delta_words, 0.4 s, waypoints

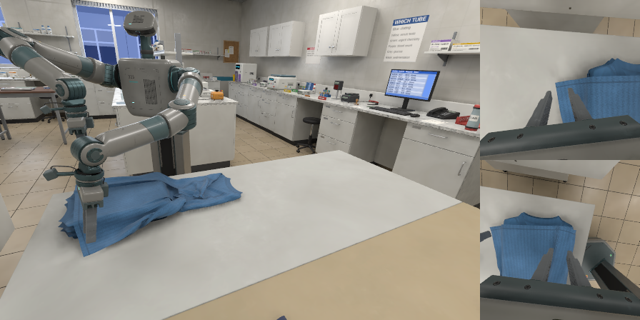R -578 363 833, 0 100 0, -43 0 90, 35. L -433 488 560, -14 98 -11, -62 -1 78, 42. Base. Camera 555, 1 38 92, 100 -4 0

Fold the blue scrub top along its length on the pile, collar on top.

R left 22 down 20 near 25 tipaway 0 L down 54 near 9 tipaway 2 ccw 1 tipleft 4 B500500500
